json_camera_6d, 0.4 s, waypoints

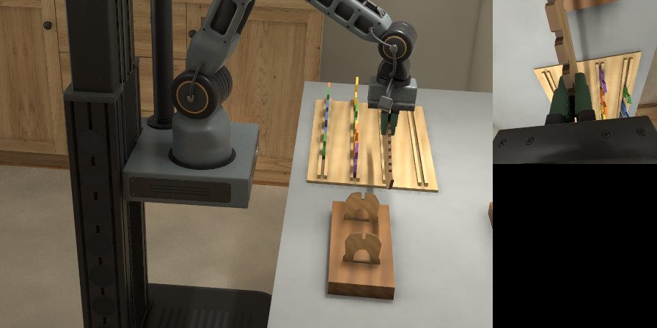R 300 -79 1702, -2 88 47, -99 -8 9, 6. Base. Camera 888, 2 -89 -46
{"arm": {"position": [0.300, -0.079, 1.702], "rotation": [-0.119, 0.464, -0.878, -0.993, -0.077, 0.094], "gripper": 0.006}, "base": [0.000, 0.000, 0.000]}

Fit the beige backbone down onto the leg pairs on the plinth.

{"arm": {"position": [0.237, -0.004, 1.573], "rotation": [-0.123, 0.453, -0.883, -0.992, -0.080, 0.098], "gripper": 0.000}, "base": [0.000, 0.000, 0.000]}
